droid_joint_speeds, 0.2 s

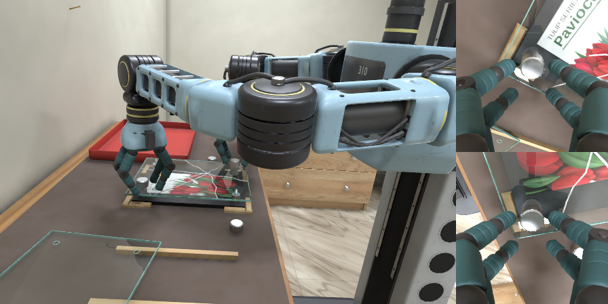R joints 80 40 -82 126 84 -95 97, 354 -92 819, 0 0 -100, 98 -21 0, 33, tips 19 -24 131, 19 25 131, -19 24 131, -19 -24 131. L joints 83 19 -81 72 -98 94 -98, 551 79 818, 0 -1 -100, -86 -50 0, 33, tips 19 24 131, 19 -25 131, -19 -24 131, -19 24 131. Torso joints 560. Base. Camera 409 670 1118, -4 -94 -35, -100 2 7

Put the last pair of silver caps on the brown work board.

[-0.12, -0.08, 0.10, 0.07, -0.03, -0.09, 2.31, 0.76, 0.000, 0.025, 0.000, 0.000, -0.026, 0.000, 0.000, -0.025, 0.000, 0.000, 0.019, 0.000, 0.06, -0.09, -0.09, -0.24, 0.03, -0.07, -2.34, 0.75, 0.000, -0.025, 0.000, 0.000, 0.028, 0.001, 0.000, 0.025, -0.001, 0.000, -0.025, -0.001, 0.000, 0.000, 0.000, 0.00]
